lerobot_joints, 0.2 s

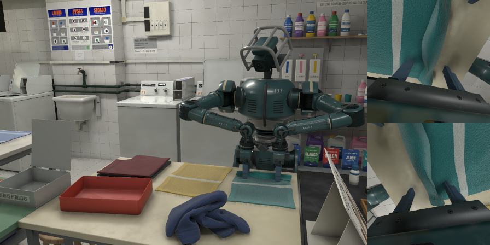R joints 84 26 -102 109 81 -78 -5, 379 -57 840, -1 0 -100, 100 0 -1, 75. L joints 85 31 -103 113 80 -78 -5, 375 85 842, 0 0 -100, -100 -2 0, 76. Torso joints 372. Base. Camera 1801 116 1397, -93 -31 -22, -31 95 -2
{"right_j1.pos": 84.5, "right_j2.pos": 25.8, "right_j3.pos": -102.4, "right_j4.pos": 109.3, "right_j5.pos": 80.7, "right_j6.pos": -77.8, "right_j7.pos": -4.7, "right_grip.pos": 68, "left_j1.pos": 84.9, "left_j2.pos": 31.3, "left_j3.pos": -102.9, "left_j4.pos": 113.3, "left_j5.pos": 79.8, "left_j6.pos": -77.6, "left_j7.pos": -5.3, "left_grip.pos": 69, "t1.pos": 371.8, "forward.pos": 0.0, "left.pos": 0.0, "turn_left.pos": 0.0}

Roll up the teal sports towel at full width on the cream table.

{"right_j1.pos": 84.3, "right_j2.pos": 25.8, "right_j3.pos": -102.5, "right_j4.pos": 109.3, "right_j5.pos": 80.5, "right_j6.pos": -77.7, "right_j7.pos": -4.7, "right_grip.pos": 68, "left_j1.pos": 84.8, "left_j2.pos": 31.2, "left_j3.pos": -103.0, "left_j4.pos": 113.3, "left_j5.pos": 79.7, "left_j6.pos": -77.5, "left_j7.pos": -5.4, "left_grip.pos": 69, "t1.pos": 371.8, "forward.pos": -0.2, "left.pos": 0.0, "turn_left.pos": 0.0}
